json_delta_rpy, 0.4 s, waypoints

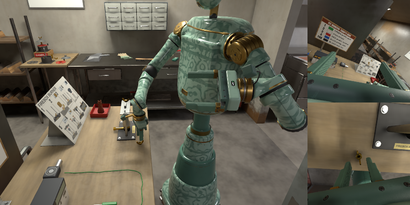R 396 -26 58, -1 -1 -100, -3 -100 1, 37. L 389 413 527, 83 -56 -7, -50 -78 37, 110. Base. Camera 691 843 757, -35 -81 -47, -92 40 1

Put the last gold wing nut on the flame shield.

{"right": {"position": {"x": 0.2, "y": -0.5, "z": -43.9}, "rotation": {"roll": -0.3, "pitch": -0.4, "yaw": -0.1}}, "left": {"position": {"x": 0.1, "y": 0.2, "z": -0.1}}, "base": {"forward": 0.0, "left": 0.1, "turn_left": 0.0}}
